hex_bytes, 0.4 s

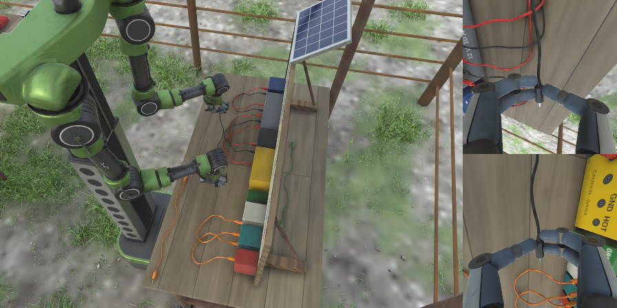R -57 1305 722, 28 95 11, 96 -28 -4, 6, tips 0 -13 127, 12 8 130, -12 11 131. L -56 1306 1145, 27 95 13, -96 27 4, 6, tips 0 11 127, 12 -12 130, -12 -12 131. Base. Camera 2248, 0 83 56, 100 0 0

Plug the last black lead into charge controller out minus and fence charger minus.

7DE8017FB800809803FFF8008008008008008008008008008237FB7ED7FF7F7803FFF8008008008008008008008008007D78A0800
